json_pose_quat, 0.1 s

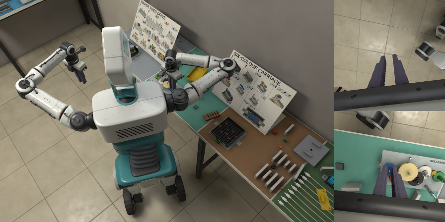R 315 -265 875, 0 0 -100, 89 46 0, 11. L 470 260 937, 0 0 -100, -69 -72 0, 19. Base. Camera -719 -53 2150, 56 -9 -82, -23 -97 -6
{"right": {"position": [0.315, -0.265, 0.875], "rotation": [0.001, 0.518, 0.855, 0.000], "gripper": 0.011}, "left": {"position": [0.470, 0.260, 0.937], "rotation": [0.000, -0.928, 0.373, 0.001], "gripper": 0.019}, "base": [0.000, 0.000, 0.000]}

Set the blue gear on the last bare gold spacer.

{"right": {"position": [0.315, -0.264, 0.868], "gripper": 0.021}}
